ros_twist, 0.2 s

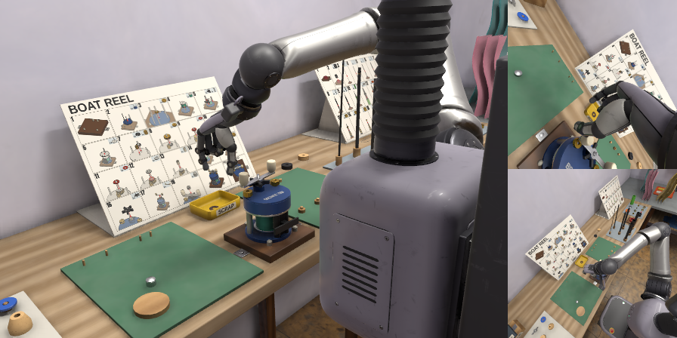R 415 -37 168, 0 -1 -100, 98 19 -1, 26, tips 13 14 104, 13 69 105, 5 36 63, -8 33 55. Base. Camera -158 409 429, 69 -64 -35, -69 -72 -5

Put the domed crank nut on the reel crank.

twist: {linear: {x: 0.014, y: 0.201, z: -0.075}, angular: {x: 0.04, y: -0.02, z: 0.49}}
gripper: {position: 0.018}
thumb: {thumb_x: -0.001, thumb_y: -0.015, thumb_z: 0.001}
index: {index_x: 0.000, index_y: -0.030, index_z: 0.001}
middle: {middle_x: 0.000, middle_y: 0.000, middle_z: 0.000}
ring: {ring_x: 0.000, ring_y: 0.000, ring_z: 0.000}
cmd_vel: {linear: {x: 0.000, y: 0.000}, angular: {z: 0.00}}
